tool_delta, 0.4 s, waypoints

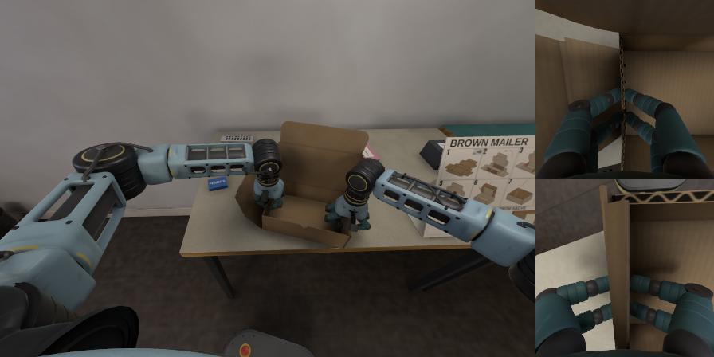R 242 544 316, 5 100 -1, -96 5 27, 11, tips 19 -15 106, 19 12 106, -19 12 106, -19 -14 106. L 8 507 380, 5 99 16, 96 0 -27, 0, tips 18 5 130, 19 -9 130, -19 -7 130, -19 7 130. Base. Camera 553, 0 72 69, 100 0 0

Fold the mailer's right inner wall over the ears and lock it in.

R500498513500500500499t500500501i500499501m500499499r500500500 L500500501t500486493i500517491m500517491r500485493 B500500500
